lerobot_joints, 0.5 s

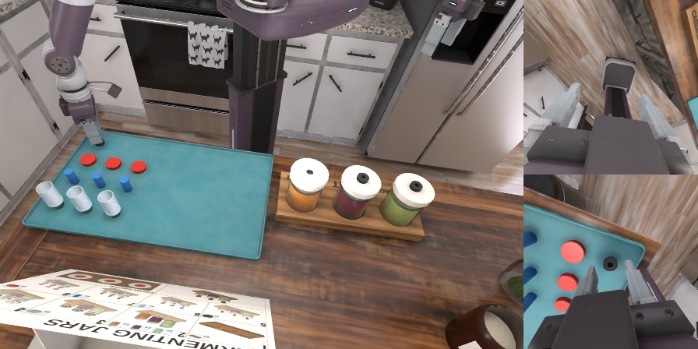R joints 107 66 26 56 0 31 0, -82 -644 49, 0 -1 -100, -96 29 0, 46. L joints -6 10 26 111 0 34 6, 384 151 300, 0 0 -100, 0 -100 0, 94. Torso joints 971. Base. Camera 664 -715 641, -46 45 -76, 63 77 8
{"right_j1.pos": 107.3, "right_j2.pos": 66.1, "right_j3.pos": 26.5, "right_j4.pos": 55.8, "right_j5.pos": -0.1, "right_j6.pos": 31.1, "right_j7.pos": -0.4, "right_grip.pos": 49, "left_j1.pos": -6.3, "left_j2.pos": 9.8, "left_j3.pos": 25.5, "left_j4.pos": 111.1, "left_j5.pos": 0.0, "left_j6.pos": 33.7, "left_j7.pos": 6.3, "left_grip.pos": 100, "t1.pos": 970.5, "forward.pos": 0.0, "left.pos": 0.0, "turn_left.pos": 0.0}

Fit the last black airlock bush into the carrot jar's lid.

{"right_j1.pos": 107.2, "right_j2.pos": 70.9, "right_j3.pos": 25.6, "right_j4.pos": 52.6, "right_j5.pos": -0.1, "right_j6.pos": 30.4, "right_j7.pos": -0.3, "right_grip.pos": 49, "left_j1.pos": -6.2, "left_j2.pos": 9.8, "left_j3.pos": 25.5, "left_j4.pos": 111.1, "left_j5.pos": 0.0, "left_j6.pos": 33.6, "left_j7.pos": 6.2, "left_grip.pos": 100, "t1.pos": 970.6, "forward.pos": -0.1, "left.pos": -0.1, "turn_left.pos": 0.0}
